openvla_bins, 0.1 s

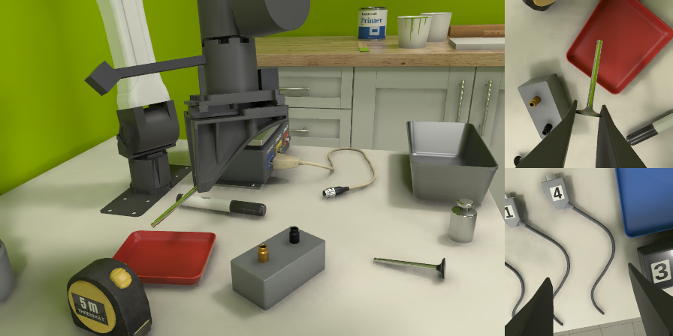R -16 160 42, -2 91 41, 31 -39 87, 75. L -56 12 469, 8 98 20, -28 -17 95, 24. Camera 282, -4 -93 -37

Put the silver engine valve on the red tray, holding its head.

128 128 128 128 128 128 255 123 132 133 128 117 138 67
